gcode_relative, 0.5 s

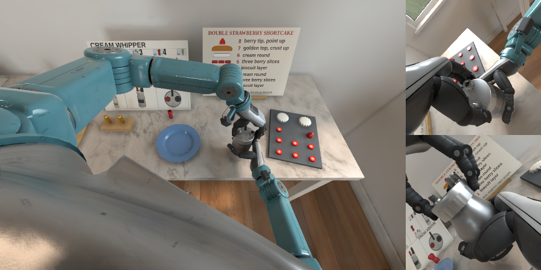R 435 100 84, 3 100 -3, 100 -3 0, 34, tips 15 20 122, 20 73 123, 4 64 123. L 435 70 152, -7 11 -99, -48 87 13, 56, tips 16 -13 125, 24 -84 125, 6 -84 125. Base. Head 30 57. Camera 89 35 637, 47 27 -84, 50 -87 0

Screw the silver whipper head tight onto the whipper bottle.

T1 G91 G1 X0.0 Y0.0 Z0.0 A0.0 B0.0 C0.0 S18.6
T2 G91 G1 X0.8 Y0.0 Z-0.1 A0.5 B-0.8 C-55.5 S41.2
